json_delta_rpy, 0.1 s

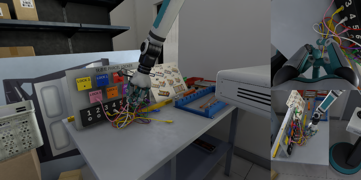R 481 365 155, 15 32 -93, 49 -85 -21, 25, tips 0 16 122, 15 -5 147, -15 -21 74, 12 -15 97, -16 -5 147. Base. Camera -130 504 386, 94 -23 -27, -26 -96 -7

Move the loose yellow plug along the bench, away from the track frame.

{"arm": {"position": {"x": 3.8, "y": -9.0, "z": 0.4}, "rotation": {"roll": -1.8, "pitch": -0.1, "yaw": 6.5}, "grip": 0.20}}
